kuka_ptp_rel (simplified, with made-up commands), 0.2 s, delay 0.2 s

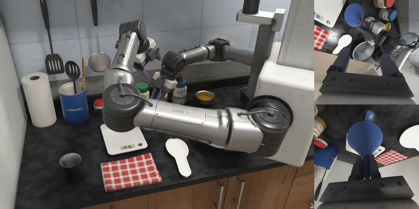R joints 75 39 -77 117 68 -76 -3, 501 -91 173, 30 30 -90, -95 22 -24, 17. L joints 97 25 -76 95 114 -81 58, 489 -6 363, -13 -48 -87, -23 -84 50, 79. Torso joints 367. Base. Camera 26 929 849, 36 -77 -54, -90 -43 1

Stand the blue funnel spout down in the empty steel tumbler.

R: PTP_REL {A1 0.06, A2 1.56, A3 0.25, A4 2.24, A5 -2.41, A6 3.21, A7 -5.46}
R: GRIP(15.5)
L: PTP_REL {A1 -4.47, A2 0.81, A3 2.59, A4 -2.41, A5 3.51, A6 1.70, A7 -8.79}
L: GRIP(73.0)
SET_torso({t1 1.3})
